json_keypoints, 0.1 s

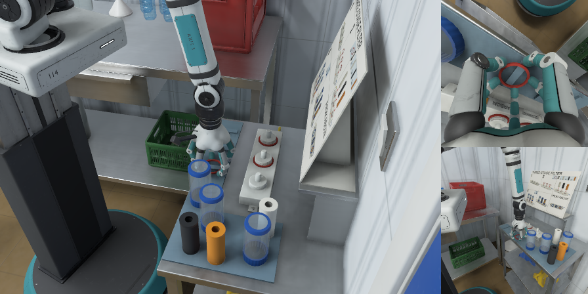R 470 155 22, 0 0 -100, 8 100 0, 57, tips 0 -35 147, 36 -12 147, 21 29 147, -22 31 147, -36 -11 147. Base. Camera 920 -559 807, -39 66 -65, 86 50 -1
{"arm": {"points": [469.8, 155.2, 141.9, 466.9, 117.1, 21.9, 473.2, 193.4, 22.0], "thumb": [0.0, -35.2, 147.3], "index": [35.7, -11.5, 146.6], "middle": [21.0, 29.1, 147.0], "ring": [-22.0, 30.7, 147.0], "little": [-36.1, -11.5, 146.5]}, "base": [0.0, 0.0, 0.000]}

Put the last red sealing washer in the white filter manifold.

{"arm": {"points": [469.9, 155.2, 141.8, 467.6, 124.4, 21.8, 472.7, 186.2, 21.9], "thumb": [0.0, -31.2, 145.3], "index": [32.7, -10.5, 145.6], "middle": [19.0, 25.1, 145.0], "ring": [-19.0, 26.7, 145.0], "little": [-32.5, -10.5, 146.3]}}
